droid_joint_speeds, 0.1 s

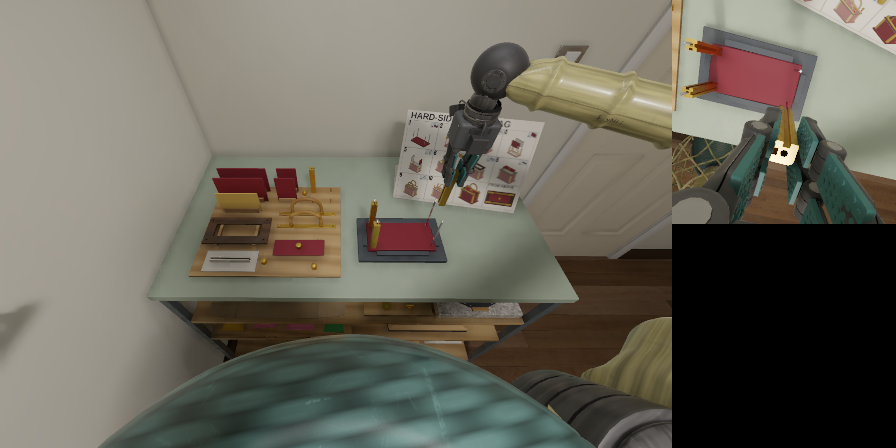R joints 116 75 73 124 99 92 -118, 573 -378 297, 1 0 -100, -23 -97 0, 17. Torso joints 708. Base. Head -10 51. Camera 125 -14 730, 62 -11 -78, -17 -99 0

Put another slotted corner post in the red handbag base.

[-0.04, 0.09, -0.06, 0.05, -0.08, -0.03, -0.19, 1.00, 0.000, 0.000, 0.000, 0.00, 0.00, 0.00]
